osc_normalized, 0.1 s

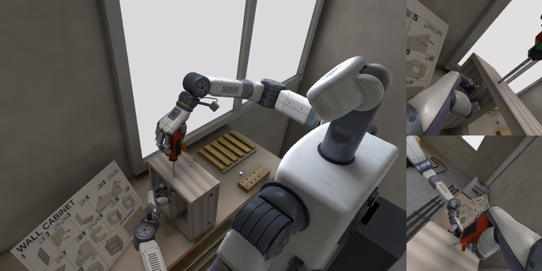R 481 130 406, -3 8 -100, -1 100 8, 36, tips 10 19 123, 21 68 126, 4 71 126, -13 62 122, -28 63 109. L 487 139 191, 0 -99 -17, -100 1 -1, 10, tips 15 -32 124, 24 -58 125, 6 -58 125, -10 -43 56, -22 -42 51. Base. Camera -71 545 1031, 54 -55 -64, -69 -73 4

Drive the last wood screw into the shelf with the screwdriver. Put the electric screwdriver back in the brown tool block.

[0.000, 0.000, 0.000, 0.000, 0.000, 0.000, 0.56, 0.000, 0.000, 0.000, 0.000, 0.000, 0.000, 0.000, 0.000, 0.000, 0.000, 0.000, 0.000, 0.000, 0.000, 0.000, 0.000, 0.000, 0.000, 0.000, 0.000, 0.000, 1.00, 0.000, 0.000, 0.000, 0.000, 0.000, 0.000, 0.000, 0.000, 0.000, 0.000, 0.000, 0.000, 0.000, 0.000, 0.000, 0.000, 0.000, 0.000]
